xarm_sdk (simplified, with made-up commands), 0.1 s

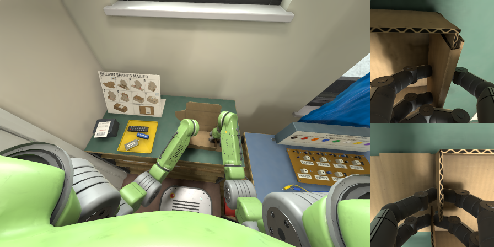R 464 -161 30, 6 0 -100, 0 100 0, 0, tips 18 1 144, 18 15 141, -18 7 138, -18 -7 139. L 482 58 45, 36 16 -92, -2 99 16, 4, tips 19 14 144, 18 -6 142, -18 -5 135, -18 -23 95. Base. Head 6 57. Camera 96 7 769, 54 5 -84, 10 -99 0
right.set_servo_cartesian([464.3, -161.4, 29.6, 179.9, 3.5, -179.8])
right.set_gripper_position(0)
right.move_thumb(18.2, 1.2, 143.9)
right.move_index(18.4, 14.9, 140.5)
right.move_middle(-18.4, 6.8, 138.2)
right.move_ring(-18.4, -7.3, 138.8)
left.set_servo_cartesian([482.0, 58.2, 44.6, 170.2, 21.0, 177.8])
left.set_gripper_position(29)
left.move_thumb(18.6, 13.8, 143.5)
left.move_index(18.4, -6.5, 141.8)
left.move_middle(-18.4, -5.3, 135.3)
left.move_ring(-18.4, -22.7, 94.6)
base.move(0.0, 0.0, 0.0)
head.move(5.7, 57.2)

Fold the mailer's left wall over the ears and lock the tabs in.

right.set_servo_cartesian([462.8, -161.6, 25.3, 179.9, 3.1, -179.7])
right.move_thumb(18.4, 9.6, 139.3)
right.move_index(18.4, 2.5, 134.5)
right.move_middle(-18.4, -2.8, 133.3)
right.move_ring(-18.4, 3.0, 133.7)
left.set_servo_cartesian([481.0, 60.1, 21.8, 170.0, 20.0, 178.3])
left.set_gripper_position(2)
left.move_thumb(18.4, -2.9, 136.1)
left.move_index(18.4, 3.8, 137.6)
left.move_middle(-18.4, 5.3, 129.9)
left.move_ring(-18.4, -23.4, 98.4)
base.move(0.1, -0.1, 0.0)
